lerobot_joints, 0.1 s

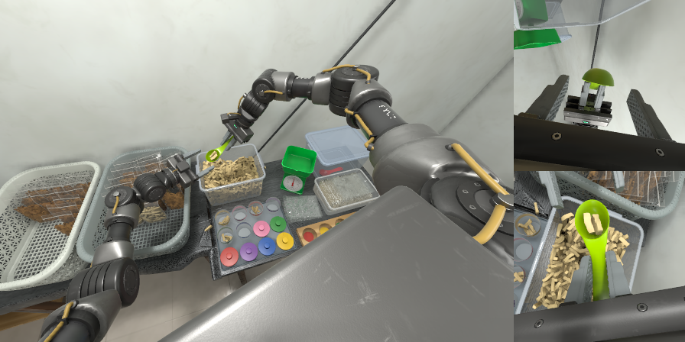R joints 82 37 -95 76 -49 14 -157, 651 -207 303, 20 54 -82, 91 20 35, 18. L joints 38 -7 -11 51 -60 -9 158, 636 -108 287, 29 -94 -18, 90 21 38, 75. Torso joints 900. Base. Head -30 52. Camera 115 -37 839, 53 -31 -79, -50 -87 0
{"right_j1.pos": 81.8, "right_j2.pos": 37.3, "right_j3.pos": -94.6, "right_j4.pos": 75.6, "right_j5.pos": -48.9, "right_j6.pos": 13.9, "right_j7.pos": -156.9, "right_grip.pos": 16, "left_j1.pos": 38.3, "left_j2.pos": -6.6, "left_j3.pos": -10.8, "left_j4.pos": 50.8, "left_j5.pos": -60.4, "left_j6.pos": -8.8, "left_j7.pos": 157.8, "left_grip.pos": 68, "t1.pos": 900.2, "forward.pos": 0.0, "left.pos": 0.0, "turn_left.pos": 0.0, "pan.pos": -30.1, "tilt.pos": 51.9}

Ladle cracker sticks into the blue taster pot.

{"right_j1.pos": 81.8, "right_j2.pos": 37.3, "right_j3.pos": -94.6, "right_j4.pos": 75.7, "right_j5.pos": -48.9, "right_j6.pos": 13.9, "right_j7.pos": -156.9, "right_grip.pos": 10, "left_j1.pos": 40.5, "left_j2.pos": -8.8, "left_j3.pos": -12.3, "left_j4.pos": 44.9, "left_j5.pos": -57.0, "left_j6.pos": -7.1, "left_j7.pos": 154.2, "left_grip.pos": 68, "t1.pos": 900.3, "forward.pos": 0.0, "left.pos": 0.0, "turn_left.pos": 0.0, "pan.pos": -30.0, "tilt.pos": 51.9}
